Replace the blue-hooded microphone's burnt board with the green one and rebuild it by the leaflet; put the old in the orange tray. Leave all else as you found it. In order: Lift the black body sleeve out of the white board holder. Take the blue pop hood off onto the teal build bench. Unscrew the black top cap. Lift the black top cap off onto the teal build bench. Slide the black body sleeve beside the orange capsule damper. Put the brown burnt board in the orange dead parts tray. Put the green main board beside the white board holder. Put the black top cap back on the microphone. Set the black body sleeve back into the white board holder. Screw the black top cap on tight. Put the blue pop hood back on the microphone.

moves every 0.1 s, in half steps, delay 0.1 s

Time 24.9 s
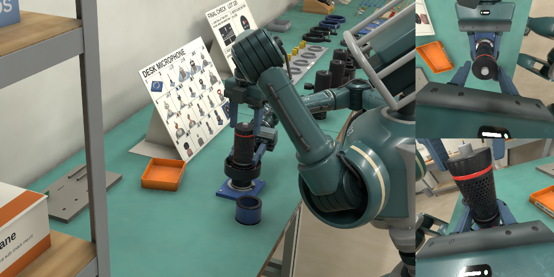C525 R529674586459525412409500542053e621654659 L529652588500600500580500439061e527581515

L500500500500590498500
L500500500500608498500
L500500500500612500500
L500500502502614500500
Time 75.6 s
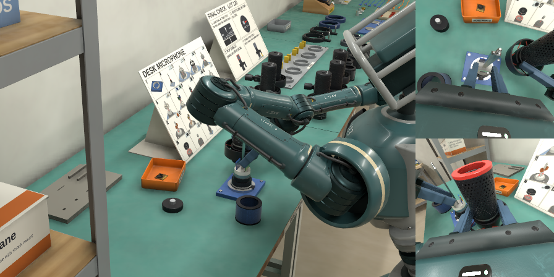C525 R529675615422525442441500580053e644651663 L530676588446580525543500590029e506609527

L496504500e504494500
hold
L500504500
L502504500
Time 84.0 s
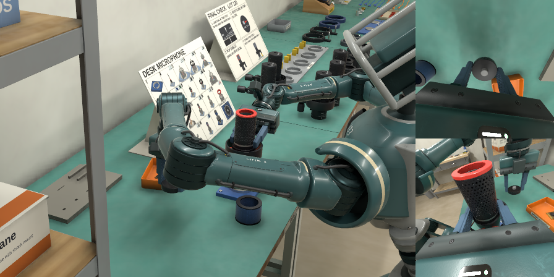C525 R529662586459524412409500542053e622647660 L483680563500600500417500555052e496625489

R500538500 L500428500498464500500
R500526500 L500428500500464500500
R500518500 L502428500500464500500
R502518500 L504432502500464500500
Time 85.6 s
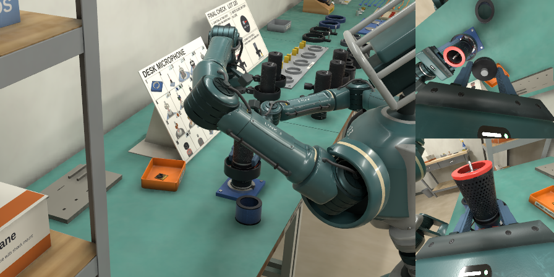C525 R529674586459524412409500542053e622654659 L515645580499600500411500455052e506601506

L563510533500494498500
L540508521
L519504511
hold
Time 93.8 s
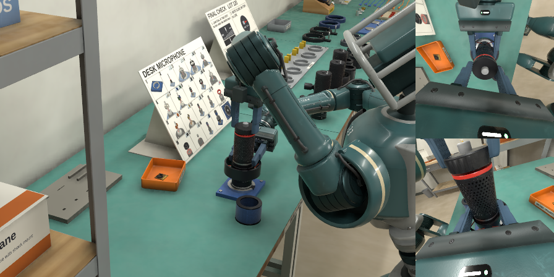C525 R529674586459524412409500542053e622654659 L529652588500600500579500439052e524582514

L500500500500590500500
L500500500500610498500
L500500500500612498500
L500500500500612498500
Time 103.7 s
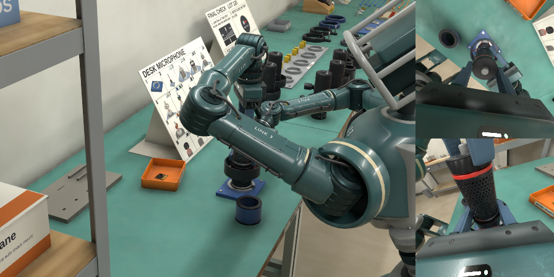C525 R529674586459524412410501543053e622654659 L529652588500600501493499600052e502611519

L500498498498614500500
L500498498498614500500e498506504
L500498500498614500500e500498502
L500498500498614500500
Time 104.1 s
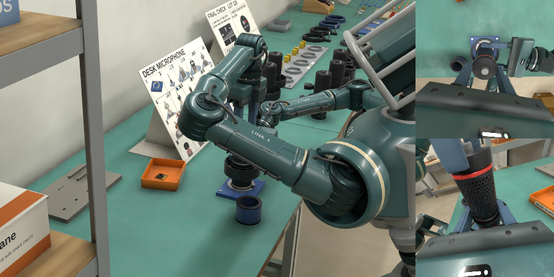C525 R529674586459524412409500542053e622654659 L529652588500600501569499572052e501615520

L500498500500612500500
L498498500500612500500e497516508
L500498500500606502500
L500498500500568502500
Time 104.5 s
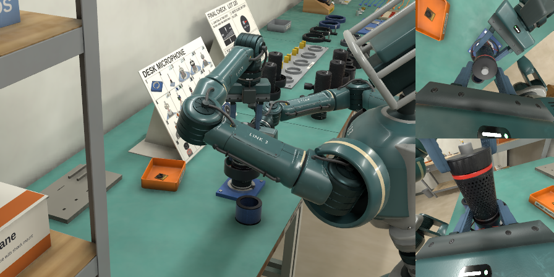C525 R529674586459524412409500542053e622654659 L529652588501600500600499499052e500618522

L500498500500526500500
hold
hold
L500498500500500500514
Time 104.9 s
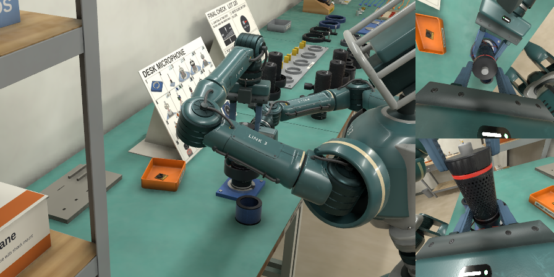C525 R529674586459524412409500542053e622654659 L529652588500600500598500478052e500619522

L500498500500500500509
hold
hold
L500500500500492500500
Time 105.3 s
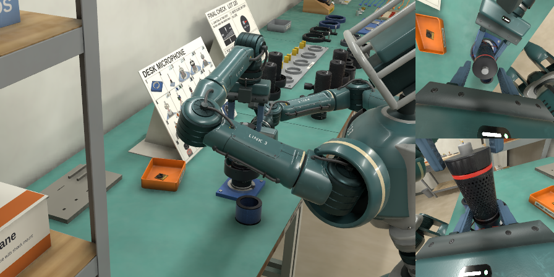C525 R529674586459524412409500542053e622654659 L529652588500600500598500478061e500619522

L500500500500454500500
L500500500500412500500
L500500500500390502500e507474491
L500500500500386500500
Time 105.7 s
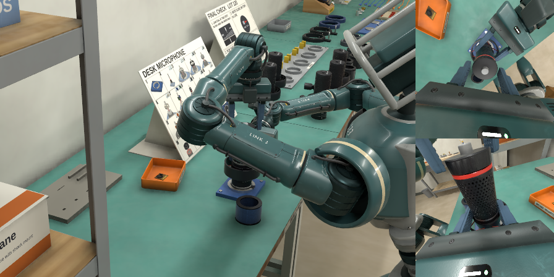C525 R529674586459524412409500542053e622654659 L529652588500600500595500531061e501616521

L500500500500386500500
L498500500500388500500e507478491
L500500500500388500500
L500500500500386500500
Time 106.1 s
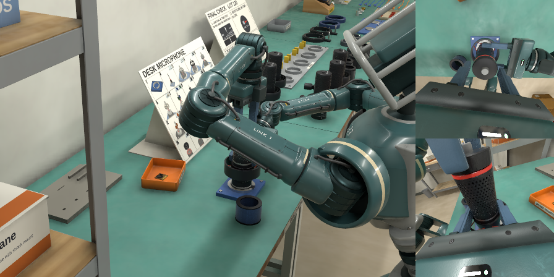C525 R529674586459524412409500542053e622654659 L529652588500600500541500591061e502611519

L500500500500386500500e509474491
L500500500500386500500
L500500500500386500500
L500500500500386500500e513474493
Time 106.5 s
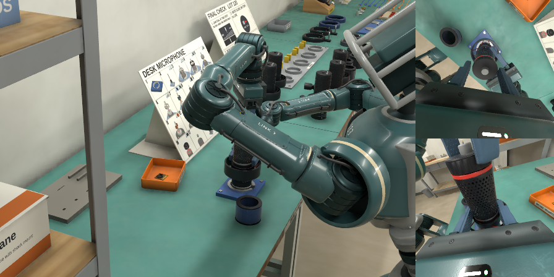C525 R529674586459524412409500542053e622654659 L529652588500600500459500591061e504607518

L500500500500386500500
L500500500500388502500
L500500500500388502500e517470493
L500500500500388500500
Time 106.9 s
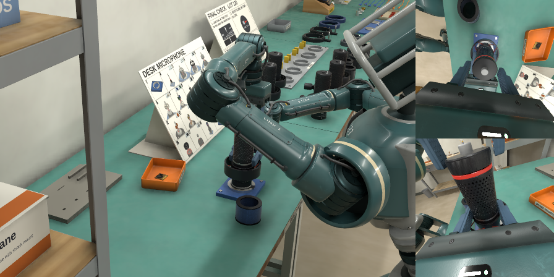C525 R529674586459524412409500542053e622654659 L529652588500600500405500531061e507601516

L500500500500386500500
L498500500500386500500e522470494
L500500500500388502500
L500500500500388502500
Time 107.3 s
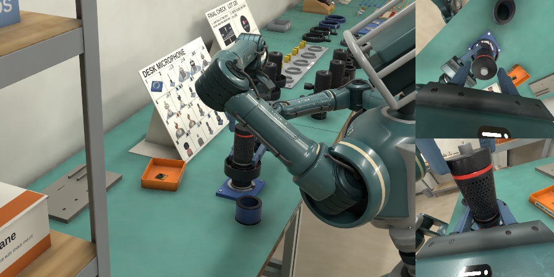C525 R529674586459524412409500542053e622654659 L529652588500600500409500460061e510596515

L500500500500388500500
L500500500500386500500e530468498
L500500500500386500500
L500498500500386502500
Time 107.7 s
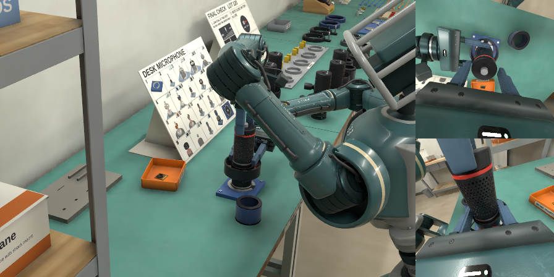C525 R529674586459524412409500542053e622654659 L529652588500600500479500402061e518588514

L498500500500388500500
L500500500500388500500e524480502
L500500500500388500500
L500500500498396500500
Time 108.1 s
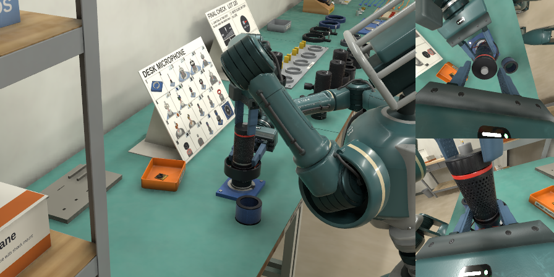C525 R529674586459524412409500542053e622654659 L529652588500600501558500419061e523583514

L500500500498434500500
L500502500500474500500
hold
hold
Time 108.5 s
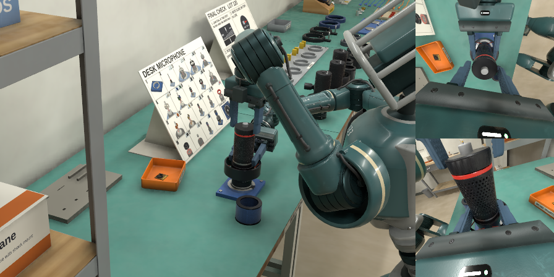C525 R529674586459524412409500542053e622654659 L529652588500600500580500440061e527581515

hold
L500500500500502500460
L500500500500502500460
L500500500500500500460
L500500500500500500490
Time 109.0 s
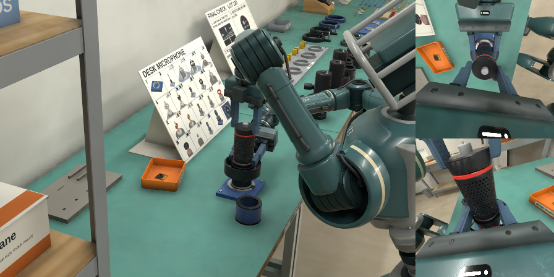C525 R529674586459524412409500542053e622654659 L529652588500600500579500439053e526581515

L500500500500500500490
L500500500500500500490
L500500500500524500500
L500500500500570500500
L500500500500602500500
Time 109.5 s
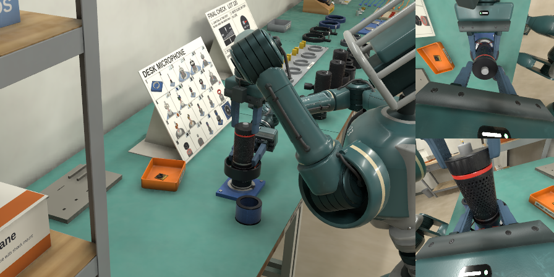C525 R529674586459524412409500542053e622654659 L529652588500600500575500434052e526581515

L500500500500612500500
L500500500500612498500
L500500500500614498500
L500500500500614498500
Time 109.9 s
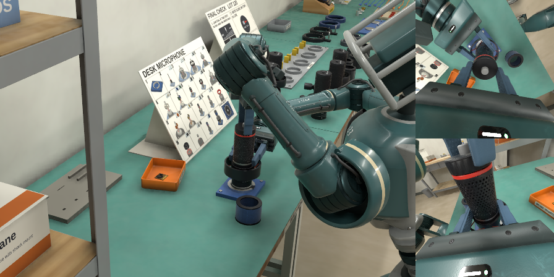C525 R529674586459524412409500542053e622654659 L529652588499600500507500400052e518588514

L500500500500612498500e474528502
L500500500500612498500
L500500500500614498500
L500498500500612498500
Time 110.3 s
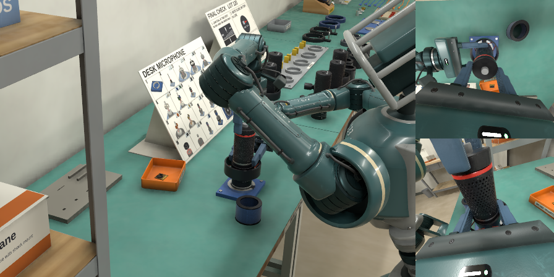C525 R529674586459524412409500542053e622654659 L529652588500600500430500428052e512595515

L500498500500614500500e482526503
L500498500500614500500
L500498498500614498500
L500498498500612498500e484524503
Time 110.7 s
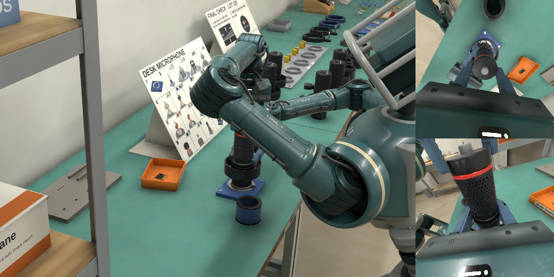C525 R529674586459524412409500542053e622654659 L529652588499600500400499504052e507601517

L500498500500614498500
L500498500500614498500
L500498500500614498500e491524507
L500498500498612498500
